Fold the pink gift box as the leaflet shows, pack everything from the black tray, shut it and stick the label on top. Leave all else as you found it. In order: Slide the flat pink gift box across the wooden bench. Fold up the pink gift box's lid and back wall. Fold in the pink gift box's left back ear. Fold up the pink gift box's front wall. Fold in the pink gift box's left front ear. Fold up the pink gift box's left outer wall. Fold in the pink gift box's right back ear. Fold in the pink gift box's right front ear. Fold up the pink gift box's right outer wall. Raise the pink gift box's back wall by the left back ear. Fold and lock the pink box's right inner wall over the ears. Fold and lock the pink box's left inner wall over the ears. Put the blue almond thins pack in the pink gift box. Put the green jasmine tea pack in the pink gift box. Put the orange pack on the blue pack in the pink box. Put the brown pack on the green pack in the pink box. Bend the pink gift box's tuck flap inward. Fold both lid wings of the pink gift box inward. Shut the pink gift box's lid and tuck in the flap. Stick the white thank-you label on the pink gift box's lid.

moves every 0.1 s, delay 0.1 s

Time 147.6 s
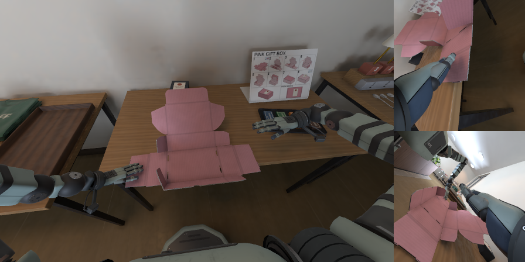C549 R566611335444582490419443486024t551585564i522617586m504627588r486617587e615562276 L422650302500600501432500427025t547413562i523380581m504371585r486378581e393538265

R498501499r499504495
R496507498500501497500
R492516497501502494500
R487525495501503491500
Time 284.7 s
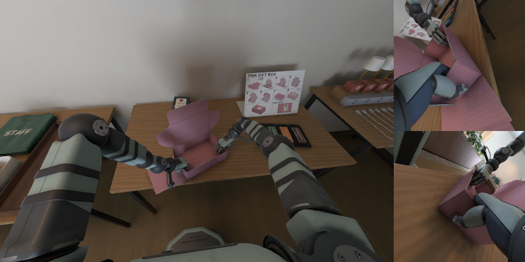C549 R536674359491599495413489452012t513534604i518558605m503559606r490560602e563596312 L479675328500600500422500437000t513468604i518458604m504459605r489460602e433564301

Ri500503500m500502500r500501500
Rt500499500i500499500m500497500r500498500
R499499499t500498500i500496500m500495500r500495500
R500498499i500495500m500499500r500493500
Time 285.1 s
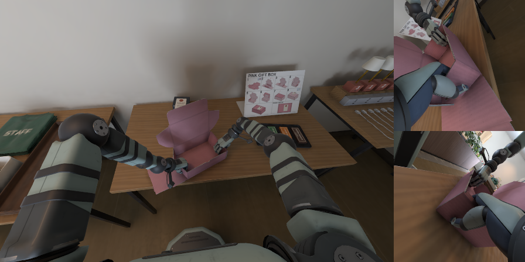C549 R535674358489599494413488452020t512528604i518561605m503561606r490561602e563595312 L479675328500600500422500437000t513468604i518458604m504459605r489460602e433564301

R501498500i500492500
R502498501t500499500i500495500r500501500 Li498512494r502509495
R502498500i500501500m500499500r500499499
R502498500t501509498i499496499m500496499r500498499
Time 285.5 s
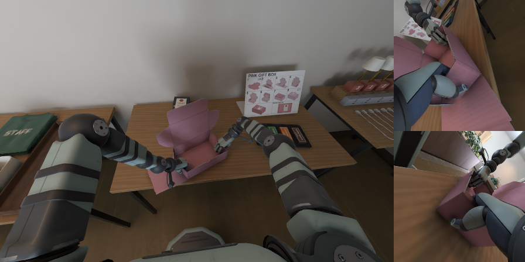C549 R535673359489599494413488452019t512527604i518556606m503561605r490558602e563595312 L479675328500600500422500437000t513468604i518458604m504459605r487460602e433564301

R502498500t503521492i499489496m501492498r500497499
Rt504530484i499482493m501490496r500495499 Lm501510494r504510495
Rt503524486
Rt503522488i500484494m500493498r500496499
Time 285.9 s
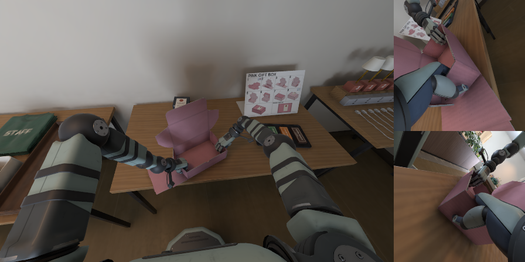C549 R536673359489599494413488452004t513537601i517553604m504554604r490555602e563595312 L479675328500600500422500437000t513468604i517458604m503459605r490460603e433564301

Lt503469483m502511493r501509494
Rm500494498
Rt504524487i499484494m500493498 Lr500508494
Lm501510494r499507495
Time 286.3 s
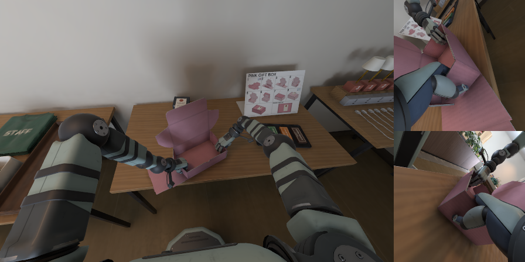C549 R536673359489599494413488452004t513536602i518552604m504553604r489554601e563595312 L479675328500600500422500437000t513468604i517458604m504459605r492460602e433564300

hold
hold
R499503498501500498500t503521489i500486495m500494498
R499507498502499497500t502515493i500490497m500496498r500498500 Lm503511493
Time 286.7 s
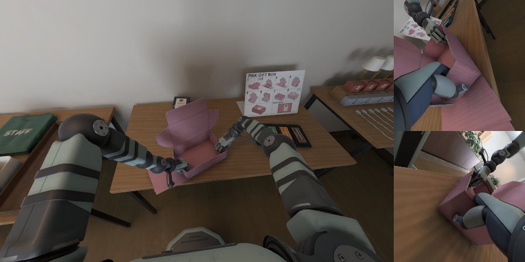C549 R536673359490599494413488452003t513536602i517552604m503553604r489554602e563595312 L479675328500600500422500437000t513468604i517458604m502459605r490460601e433564300

R499508498502498497500t501511496i500493498m500498499
R499508497t501508497i500495498m500499499r500499500
R500509497501500498500t501506498i500496499
R500511497t500504498i500497499m501500500
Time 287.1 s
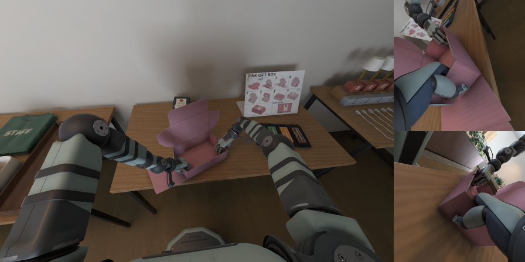C549 R536675360493600497414492450005t513535603i517552604m503553604r489554602e562595313 L479675328500600500423500437000t513468604i517458604m502459605r490460601e433564301

R500512497t500503499
R501513496t501503499i500497499
R501515496m500501500
R501517496t501503499i500499500
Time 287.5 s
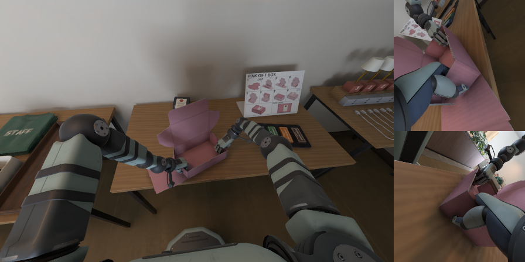C549 R536676360494600498414493450006t513534603i517552604m504553604r489553602e562597313 L479675329501600500423500437000t513467604i517458604m502459605r490460601e434564302

hold
hold
R504513497t500505499
hold
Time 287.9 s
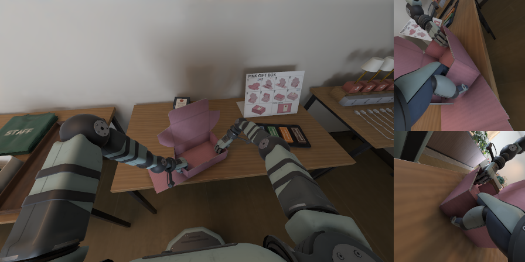C549 R536677361495600498414495450009t513531604i517552604m504554604r489553602e561598313 L479675329501600500423501437000t513467604i517457604m502459605r490460601e434564302

hold
Lm502512493r501506497
Rt500507498i500499500
R504514495t500509497i500498499m500499500
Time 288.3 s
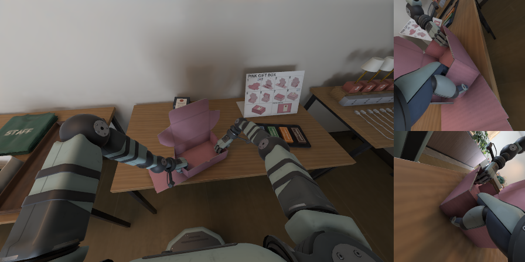C549 R536677361495600499414495450010t513531604i517552604m504554604r489553602e561598313 L479675329501600500423501437000t513467604i517457605m503459605r489460601e434564302

R504516494 Lt502470483m501511493
R503518494i500498499
R503519493t501509497
R503519493i500498500
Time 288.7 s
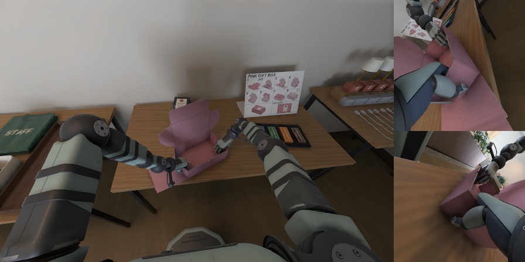C549 R536677362495600499413495450009t513531604i517551604m504554604r489553602e560599313 L479675330501600500423501437000t513467603i517457605m503459605r489461601e434564303

Li499514493m502512492
hold
hold
R503514493t502518493i500493498m500497499r500498500
R503508494t503528486i500487495m500494498r500497499
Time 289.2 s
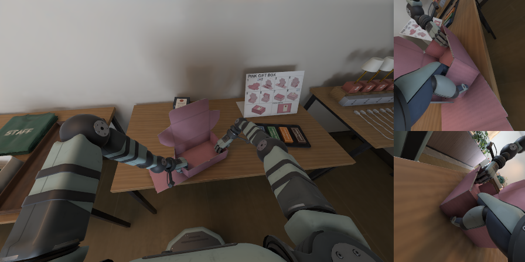C549 R536677362495600499413495450008t513531604i517551604m504553604r489553602e560600313 L479675330501600501423501436000t514467604i520457605m503459605r489461601e434564303

R503503494t504530484i499486494m500494498r500496499 Lm501511493
R503499495t504531483i499486494m500494498
R502498495
Rr501498500
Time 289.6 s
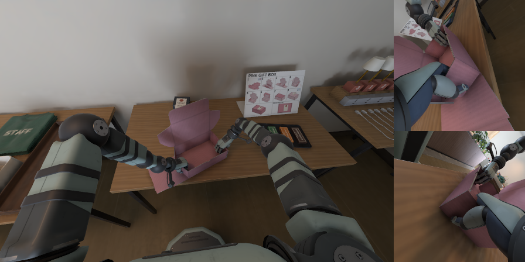C549 R536676359496600498413495450004t512532604i517548604m504549603r489550601e562595312 L479675328501600500423500437000t514467604i520457604m504459604r489461601e434564301

hold
Ri500486494
Rr500497499
hold
Li496515493m501511494
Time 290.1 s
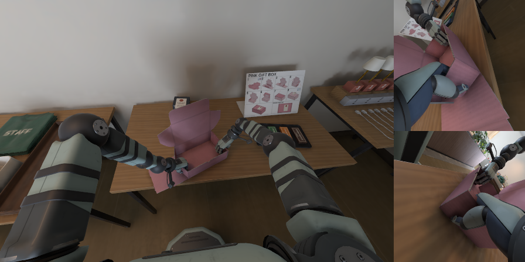C549 R536676359496600498413495451004t512532604i519548604m504549603r490549601e563594312 L479675328500600500423500437000t514467604i520457604m504459604r489461601e434564300

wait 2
R501502497 Li498514492m502512492
R501505497
R501508497
R501511496
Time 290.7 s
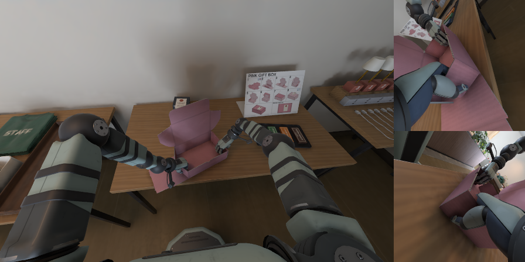C549 R537677359495600498413495450004t513532604i519548604m504549603r490549601e563595312 L479675328500600500423500437000t513467604i517457604m503459605r489461601e434564301

R502514496
R502517496
R502517496
hold
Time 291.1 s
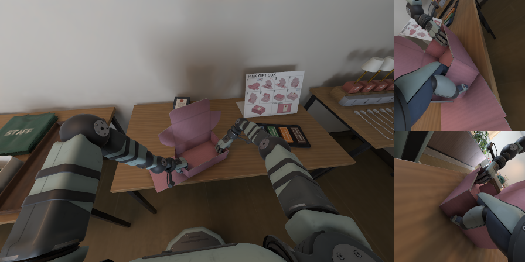C549 R537677361496600499413496450004t513532604i519548604m504549603r490549601e561599313 L479675329500600501423501437000t513467603i517457604m503459605r489461601e434564303

hold
R502513496
R501508496
R500504497
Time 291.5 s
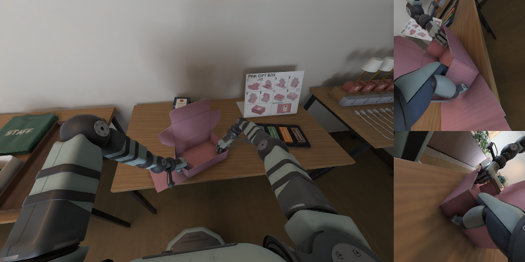C549 R537677361496600499413496450004t513532604i519548604m504549603r490549601e561599314 L479675330500600501423501437000t513467603i517456604m503459605r489461601e434565303

R499501497t503524489i498490496m500497499
R499500497t501509497i499497499m500499500r500499500
Rt501500500i501500500m500501500r500501500
Rt500500499i501501500
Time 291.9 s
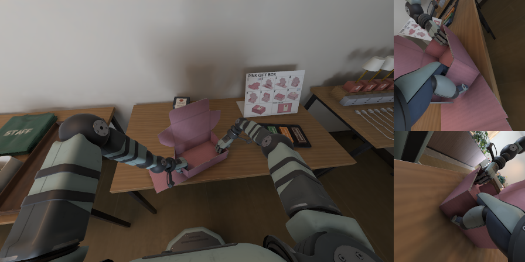C549 R536677359496600498413495450005t513531604i518548604m504549603r490549601e562595313 L479675328500600500423500437000t513467603i517457604m503459604r489461601e433564301

Rm500501500r500501500
Rt500501499i500501500m500501500r500502500
Rt500499500i500503500m500503500r500503500
Rt500493500i500508500m500508501r500507500
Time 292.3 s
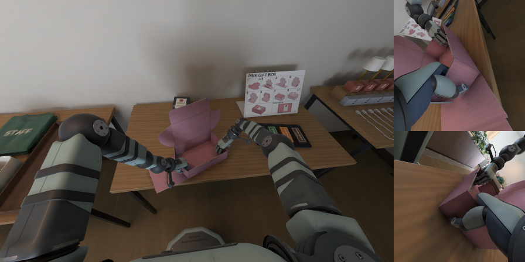C549 R536676359494600497413494450009t513528604i519550604m504551603r490551601e562595312 L479675328500600500423500437000t513467603i517457604m503459604r489461601e434564301

Rt500490500i500510500m500509501r500507501
Rt500492500i499510500m500507501
Rt500497501i499504501
R500498498i499499501r500501500
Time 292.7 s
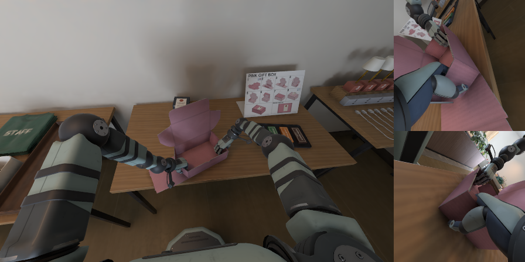C549 R536676359494600497413493450028t513520604i519561605m504560604r490558602e562595312 L479675328500600500423500437000t513467603i517457604m503459604r489461601e434564301

R499495498t500501500i499496500m500500501 Lt500470483i499514494r502505498
R499493498m500499501
R499493498i500498500m500498500
R499495498i500498500
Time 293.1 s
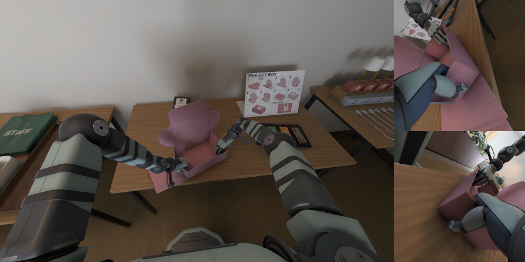C549 R536675358494600497413493451028t513520605i518560605m504561605r490560602e564593313 L479675328500600500423500437000t513467603i518457605m503459605r490461602e434564301

hold
Ri500498500
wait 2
R500500500t500502500i500499500m500497500r500497500
R500501500500501500500t500503500i500497500m500499500r500494500
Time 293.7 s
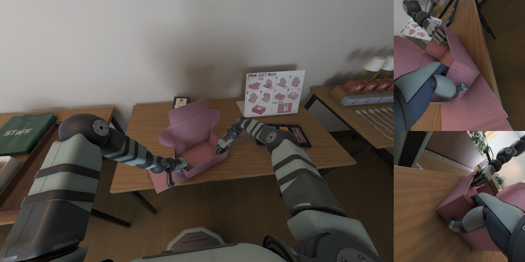C549 R535674358494600497413493451026t513520604i518559606m504560605r490560602e564591313 L479675328500600500423500437000t513467603i518457605m503459605r490461602e433564301

Rt500508498i500494498m500498499
R501501499t500509498i500493498r500498499
R502501500t501513496i499491498m500496499r500497499
Rt501512496i499492498m500496499r500497499
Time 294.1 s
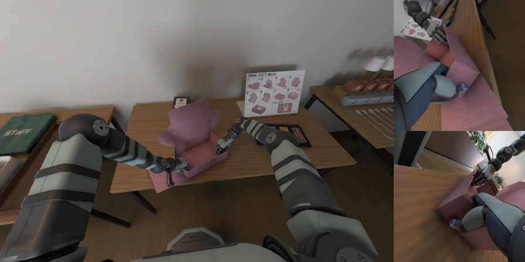C549 R536674358494600497413493451017t513526603i518555604m504557604r490555602e564592313 L479675328500600500423500437000t513467603i518457605m503459605r490461602e433564301

Rt501510497i500493498r500499500
R500499499i500494499m500497500r500499500
Rt501508498i500495499
Rt501508498i500495499m500498500r500499500
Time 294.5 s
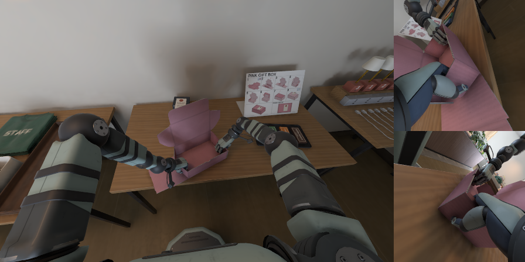C549 R536674359494600497413493452007t513532602i518550604m504553604r490553602e564592312 L479675328500600500423500437000t513467603i518457605m503459605r490461602e433564300

Rt501509498i500493498m500498500
Rt501509497m500498500r500499500
Rt501510497i499492498m500497500
Rt501511496r500499500
Ri499492497m500497499
Rt501512496i500491497r500499500 Lt500483493i499508496m501507496r500502499
L498504498500501501500t501500500i500501500m500501500r500501500
Rr500499500 L497502498501502501500t500501500i500499500m500499500r500499500
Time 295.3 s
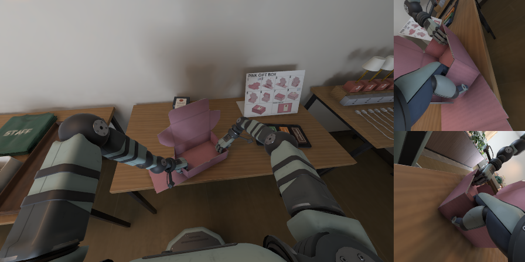C549 R536674359494600497413493451005t513532603i517549605m504550604r490551602e564592312 L479675328500600500423500437000t513468604i518457605m503459605r490461602e433564300

L497501497501502501500
L497500497502502501500t499500500i500499500m500499500r500498500
L497498497502502501500t499501500m500499500r500498500
L498497498501502501500t499504500i500495500m500495500r500495500
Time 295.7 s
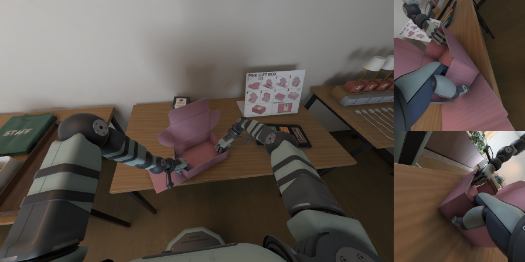C549 R536674358494600497413493451005t513532603i518549605m504550604r490551602e564592312 L478675327499600502421500439001t514470604i518455605m503457605r490459602e433563300

L498497498501502501500t499508500i500490500m500488500r500489501
L498497498502502501500t500511500i500486499m500488500r500485501
L499497498502502501500t500512500i500488500m501487500r500485500
L499497498501502501500t500512500i500489500m501487500
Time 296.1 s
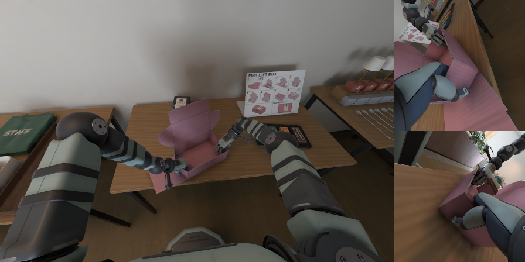C549 R536674358494600497413493451005t513532603i518549605m504550604r490551602e564592312 L478674327498600504419500441018t512477604i518445605m503447605r490449602e434562300

Rm500496499r500498500 L499497498501502501500t500510500i500492500m500489500r499488500
L496496502502505502500t500505500m500493500
L493496509504509503500
L490496515505511504500
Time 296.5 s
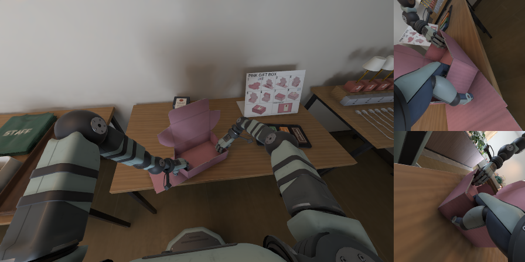C549 R536674358494600497413493451005t513532603i518549605m504550605r489550602e564592312 L477673327496600506417500445043t513489604i518434605m503434605r489434602e434560299

L488497517505512504500
L489498517504512504500
L489502515503511504500
L491504513502509503500
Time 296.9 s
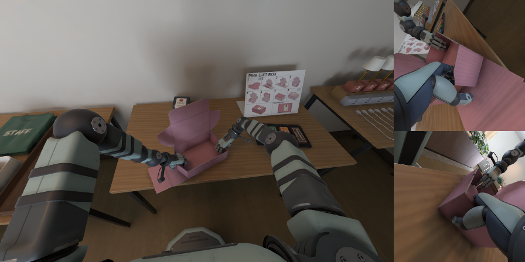C549 R536674358494600497413493451005t513532603i518549605m504550605r489550602e564592312 L472671334492599513408498460044t512489604i518433605m503433605r489432602e434560299

L492504513502509503500
L494503510502507502500
Ri499490496r500497499
hold
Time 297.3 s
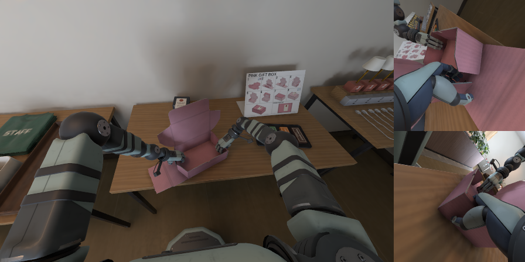C549 R536674358494600497413493451005t513532603i518549605m504550605r489550602e564592312 L469673340490598517404495472044t512489604i518433605m503433605r489432602e435563300

hold
Lt500496500i500503500m500503500r500504500
Lt500495500i500505500m500505500r500505500
Lt500495500r500505500
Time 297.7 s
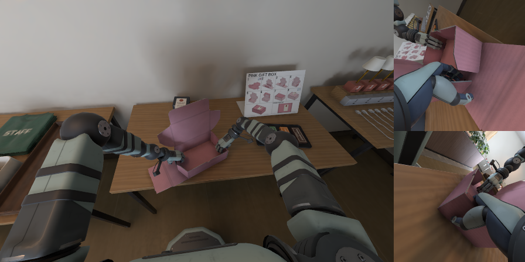C549 R536674358494600497413493451005t513532603i517549605m504550604r489550602e564592312 L469673340490598518404495472041t513487604i518434605m503434605r489434602e435563300

Lt500496500i500504500m500504500r500505500
Lt500496500i500504500m500504500r500506500
Li500504500m500504500r500506500
Lt500497500i500504500m500504500r500506500
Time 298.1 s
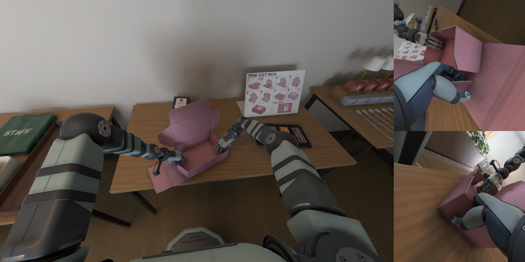C549 R536674358494600497413493451005t513532603i517549605m504549604r489550602e564592312 L469673340490598518404495472030t513482604i518440605m503440605r489441602e435563300

Lt500497500i500504500m500504500r500506500
Lt500497500i500504500m500504500r500506500
Lt500496500i500504500m500504500r500506500
Li500504500m500504500r500506500
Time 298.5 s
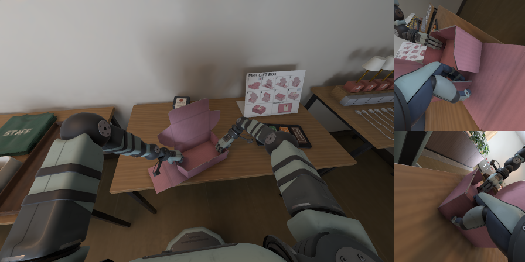C549 R536674358494600497413493451005t513532603i517549605m504549604r489550602e564592312 L469673340490598518404495472022t513479604i518445605m503445605r489448603e435563300

Lt500496500i500504500m500504500r500506500
Lt500496500i500504500m500505500r500506499
Lt500496500i500504500m500505500r500505499
Lt500496500i500504500m500505500r500501500
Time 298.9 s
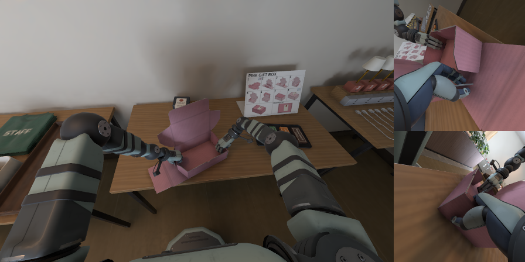C549 R536674358494600497413493451005t513532603i517549605m504549604r489550602e564592312 L469673340490598518404495472012t513475604i518450605m503450605r489455602e435563300

Lt500501500i500504500m500505500
Li500504500m500505500
Rt502512496i500491497m500496498 Li500505500m500504500
Lt500498500i500503500m500500499r501502499
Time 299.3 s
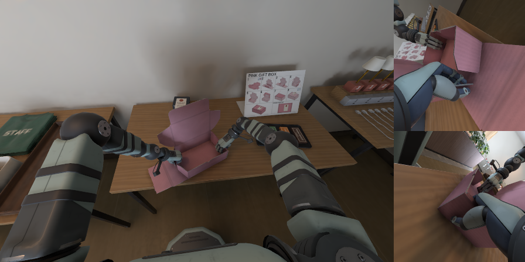C549 R536674358494600497413493451005t513532603i517549605m504549604r489550602e564592312 L469673340490598518404495472008t513475604i518455605m503456605r489455603e435563300

Lt501485496i499506497m500503498r501503499
Lt503472489i499512493m500506496r501505498
Lt504467483i499515491m501509495r501506497
Lt504470485i498513493m501510495r501507497
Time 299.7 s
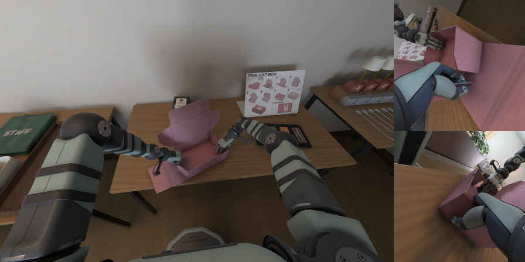C549 R536674358494600497413493451005t513532604i518549605m504549604r489550602e564592312 L469673340490598518404495472000t513470604i520461603m503457604r489455603e435563300

Lm501511495
Lt504471485i499514493r501507497
Lm502511494
Lt506471484m503512493
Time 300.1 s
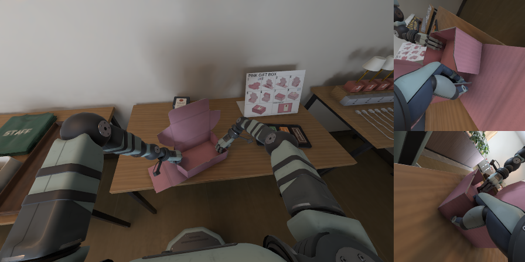C549 R536674358494600497413493451005t513532604i518549605m504549604r489550602e564592312 L469673340490598518404495473000t511469604i516460603m501457605r489456603e435563300

L499500499
L500502498500497500500
L502504498500496500500
L502505497500496500500
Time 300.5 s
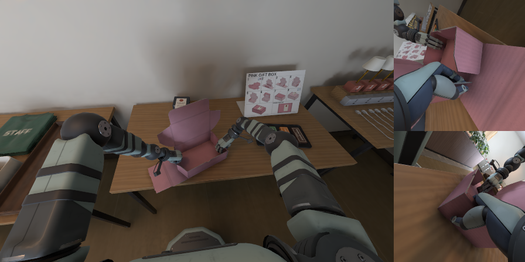C549 R536674358494600497413493451005t513532604i518549605m504549604r489550602e564592312 L469673340490598518405495471000t512469603i517460604m505458605r490456603e435563300

L502506497500497500500
L502506497500497499500
L503507497500496499500
L502507497500496499500
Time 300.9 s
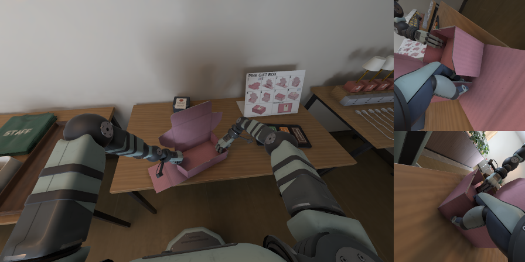C549 R536674358494600497413493451005t513532604i518549605m504549604r489550602e564592312 L471675340490598518406496467000t512469603i517460604m505458604r490456602e436564300

L502507497
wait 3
Rt502520491i499486494m500493496r501496498
R500500498t504527486i499482491m500491495r501495498 Li499515492r500504498
R500502498
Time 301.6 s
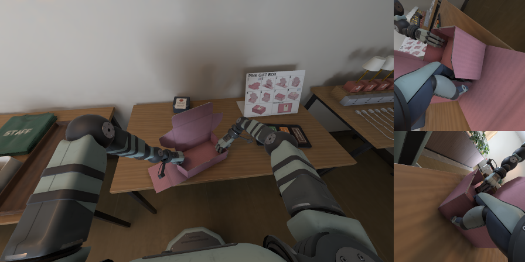C549 R536674359494600497413493451004t513532603i518549605m503549604r489550602e564592312 L472675341490598519407497465000t512469603i517460604m505459604r490457602e436565301

R500505498t504527485i500481491m501490495
R500508498 L498506496
R500510497t504527486
R500513497499501500500
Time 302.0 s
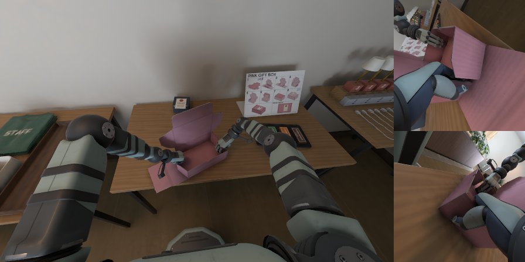C549 R536675359494600497413493451003t513533603i515548605m504549604r490549602e563594313 L472675341490598519407497464000t512469603i518460604m505459604r489457601e436565301

R501516497t505529484m500492497r500496499
R501518496e492516496
R501520496e493516496
R500521496e493516495 L500506497498499500500
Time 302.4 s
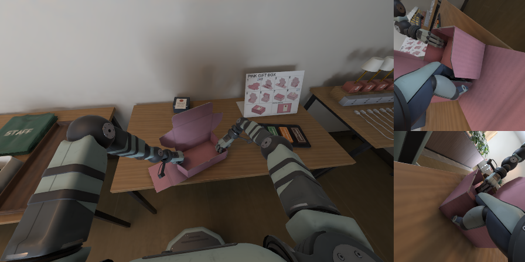C549 R537676360493600497413493451003t513533603i515548605m503549604r489549602e562597313 L472676342490598519407497464000t512469603i518460604m505458604r489457602e436566303

Re494515495 Lt507471485i498514492
hold
hold
Rt503523489i502485494m501494498r501497499
Rt502519491i502487495m501495499
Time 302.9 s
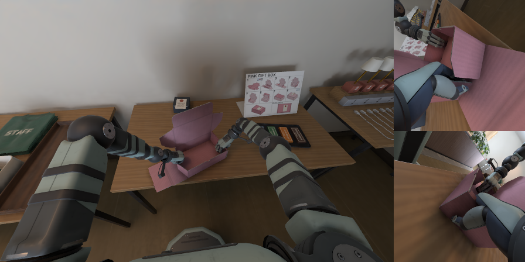C549 R536676361493600498413493451003t513533603i515548605m503549604r489549602e561597314 L472675343490598519407497464000t512469603i518460604m505458604r489457602e436566303

Rt502516493i500489496m500496499r501498499
Rt501515494i498490496
Rt501513495i499491497m500497499r500499500
R502517494t501513496
